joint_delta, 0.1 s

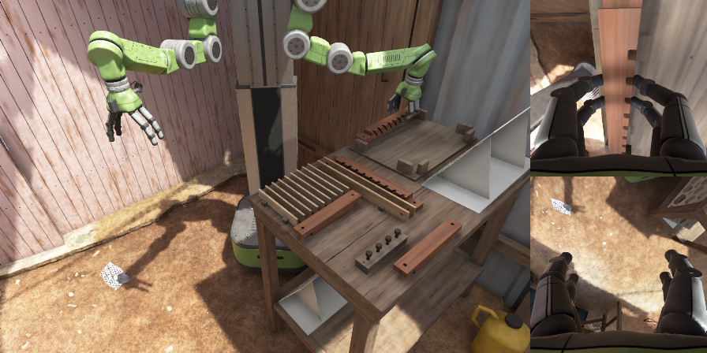R joints 15 5 82 27 115 154 19, 542 -321 266, 0 0 -100, 15 99 0, 126, tips 18 -74 147, 18 74 147, -18 74 147, -18 -74 147. L joints 93 -18 73 39 128 127 -96, 33 579 75, -11 -13 -99, 72 67 -17, 34, tips 19 25 146, 18 -25 146, -18 -25 146, -18 25 146. Torso joints 795. Base. Camera 1356 198 722, -80 -13 -59, -11 99 -7

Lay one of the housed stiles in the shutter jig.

L504514471498516477512485t500471487i500540480m500540479r500459479 B500500500
